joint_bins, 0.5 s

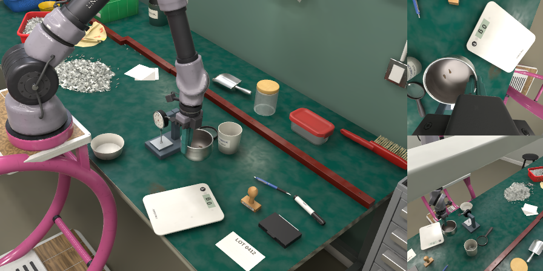R joints 14 41 -15 127 18 22 32, 595 -291 137, -8 -1 -100, -99 -9 8, 4. Camera -137 -1191 1071, 53 59 -60, 77 -64 5

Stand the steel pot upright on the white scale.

193 130 142 148 127 95 91 0
